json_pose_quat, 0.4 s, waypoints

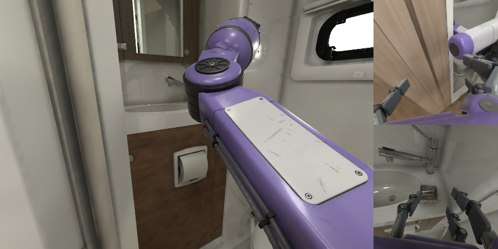R 843 -532 133, 78 -25 -57, -31 -95 0, 71. L 306 226 132, 55 -70 -45, -78 -62 0, 128. Camera 259 -45 129, 84 -47 -26, -48 -88 0
{"right": {"position": [0.843, -0.532, 0.133], "rotation": [0.071, 0.876, -0.138, 0.456], "gripper": 0.071}, "left": {"position": [0.306, 0.226, 0.132], "rotation": [0.228, 0.768, -0.370, 0.471], "gripper": 0.128}}

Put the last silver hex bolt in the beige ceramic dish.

{"done": true}
